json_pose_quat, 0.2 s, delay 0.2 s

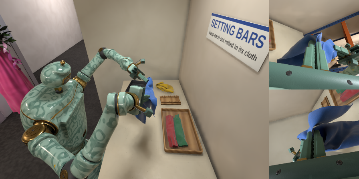R 624 -124 400, 48 75 -47, -19 -43 -88, 2. L 626 50 386, 62 -77 -18, -42 -51 75, 2. Base. Camera 614 -609 786, -7 82 -57, 100 5 -5
{"right": {"position": [0.624, -0.124, 0.400], "rotation": [0.490, -0.830, 0.210, -0.163], "gripper": 0.002}, "left": {"position": [0.626, 0.050, 0.386], "rotation": [0.494, 0.768, -0.010, 0.408], "gripper": 0.002}, "base": [0.000, 0.000, 0.000]}

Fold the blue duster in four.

{"right": {"position": [0.623, -0.121, 0.383], "rotation": [0.486, -0.832, 0.203, -0.175], "gripper": 0.000}, "left": {"position": [0.627, 0.058, 0.411], "rotation": [0.468, 0.799, 0.124, 0.357]}}
